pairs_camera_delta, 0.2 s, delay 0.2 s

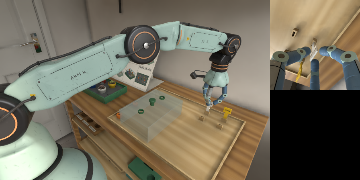R 335 49 697, 2 87 49, 71 -36 61, 21, tips 0 -19 147, 17 9 146, -16 9 147. Base. Camera 474, -3 -87 -49

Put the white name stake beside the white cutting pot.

position x=+0 y=+4 z=+2 rotation rx=+0.0 ry=+0.0 rz=-0.1 grip=-6 thumb thumb_x=+0 thumb_y=+6 thumb_z=+0 index index_x=-4 index_y=-2 index_z=+0 middle middle_x=+5 middle_y=-2 middle_z=+0 | base forward=+0 left=+0 turn_left=+0.0
